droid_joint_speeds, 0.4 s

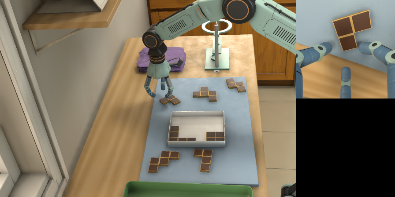R joints 8 46 69 1 57 -100, 609 -92 924, 1 0 -100, -2 100 0, 48, tips 0 -32 147, 27 16 147, -27 16 147. Torso joints 288. Base. Camera 201 1163 1868, 28 -76 -59, -96 -27 -12

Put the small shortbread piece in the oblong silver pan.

[0.00, 0.07, 0.07, 0.00, -0.13, -0.03, 0.66, 0.000, 0.000, 0.000, 0.000, 0.000, 0.000, 0.000, 0.000, 0.000, 0.000, 0.000, 0.000, 0.000]
